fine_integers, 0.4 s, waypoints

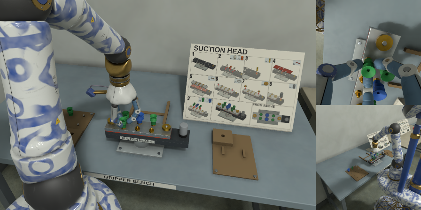R 387 -92 966, 1 0 -100, 91 -42 1, 22, tips 0 -19 146, 17 9 146, -15 8 146. Base. Camera -243 -196 1494, 81 -1 -59, 0 -100 1
38658,-9205,96605,26454,16818,190,2159,0,-1922,14578,1744,943,14611,-1521,831,14611,0,0,0

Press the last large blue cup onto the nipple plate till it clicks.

38866,-8872,98538,26517,16709,198,3836,0,-2769,14589,2402,1377,14614,-2348,1345,14613,0,-3,1
